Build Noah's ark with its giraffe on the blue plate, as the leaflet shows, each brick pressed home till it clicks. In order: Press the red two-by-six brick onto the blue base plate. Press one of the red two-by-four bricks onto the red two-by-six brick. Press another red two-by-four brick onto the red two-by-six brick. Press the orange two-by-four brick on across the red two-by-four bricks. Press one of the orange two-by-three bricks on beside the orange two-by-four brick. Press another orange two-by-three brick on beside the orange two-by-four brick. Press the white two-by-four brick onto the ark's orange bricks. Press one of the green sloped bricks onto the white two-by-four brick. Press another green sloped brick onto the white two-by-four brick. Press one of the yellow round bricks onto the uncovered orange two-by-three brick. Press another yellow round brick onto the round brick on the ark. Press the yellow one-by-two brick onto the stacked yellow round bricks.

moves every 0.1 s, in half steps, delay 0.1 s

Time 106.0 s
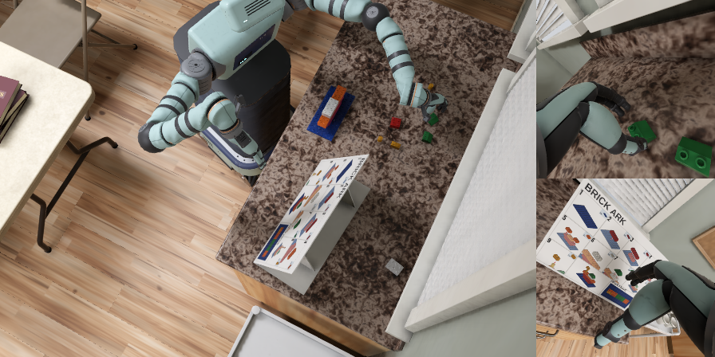C571 R471894405500600500568500427081t513490603i518589604m503590605e396896421 L622954462515597478418500442047t512491604i518431605m503432605e569907529

hold
hold
L500498503
hold
L498504503t500494500i500505500m501505500
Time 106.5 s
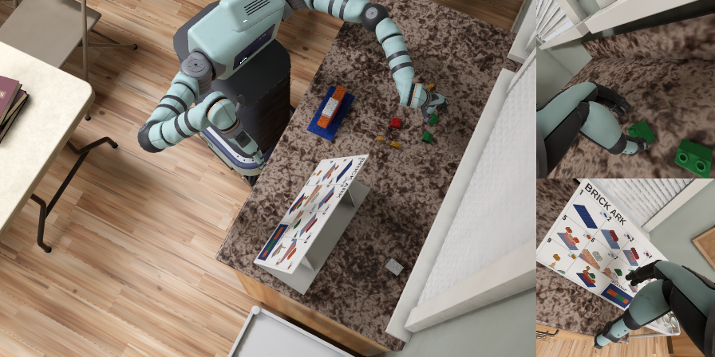C571 R470894405500600500568500427081t513490603i518589604m503590605e396896421 L623954462516596479418501442047t512491604i518431605m503432605e569907528

L496518502497498500500
L496528502i500505500m500505500
L496530502t500496500i500505500m500505500
L499524502t500496500i500505500m500505500
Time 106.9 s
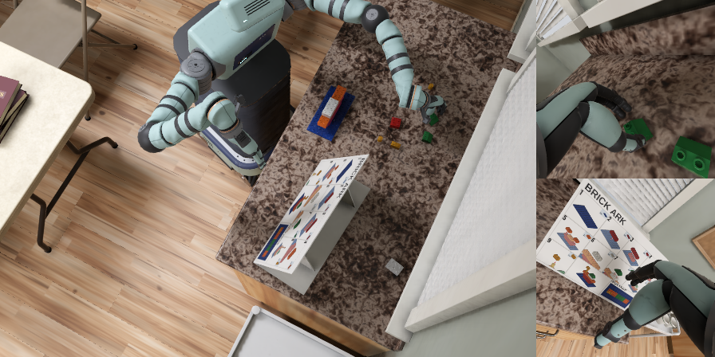C571 R470894405500600500568500427081t513490603i518589604m503590605e396896421 L622958461516596478419500441037t512486604i518436605m504436605e569909528

L499512502t500496500i500505500m500505500
L498504503t500496500i500505500m500505500
Lt500501500i500505500m500499500
L498500503t500496499i500503499m500501499
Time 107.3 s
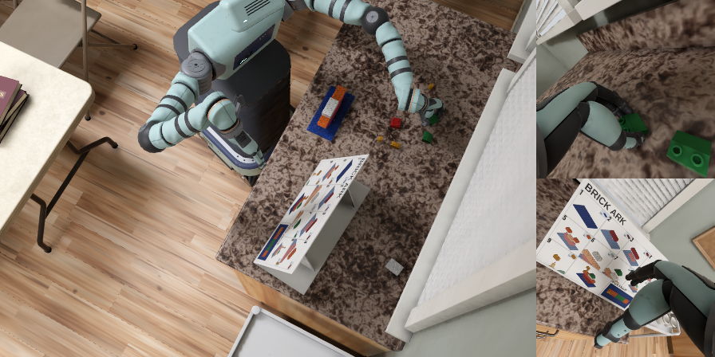C571 R470894405500600500568500427081t513490603i518589604m503590605e396896421 L622962461516596478419500442029t513483605i518441606m504441605e569911527

Lt501487497i499507498m500503499
L498494503t502479494i499511496m500506498
L499482504i499512496m500506498
L499470504t502480495i499513496m500507498
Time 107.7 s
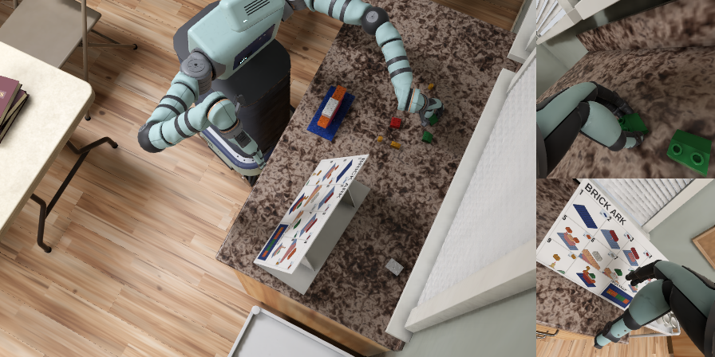C571 R470894405500600500568500427081t513490603i518589604m503590605e396896421 L622962461516596478419500442027t513481604i518442605m503441605e569911527

L499460504t500489498i500507499
L498462503m501507498
L498474503
L500486503t500488497
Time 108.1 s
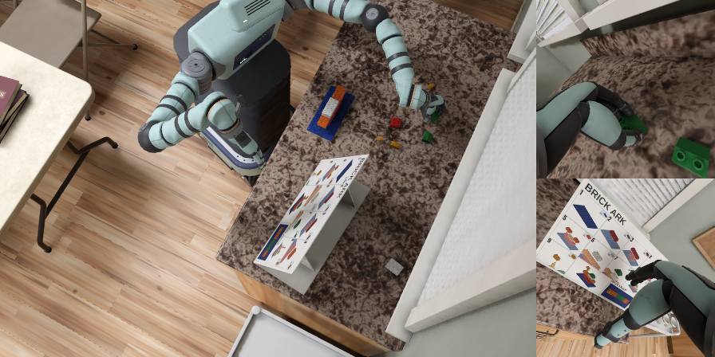C571 R470894405500600500568500427081t513490603i518589604m503590605e396896421 L622955461516596478419500442024t513480604i518445605m503441605e569908528

hold
L498496503
hold
hold
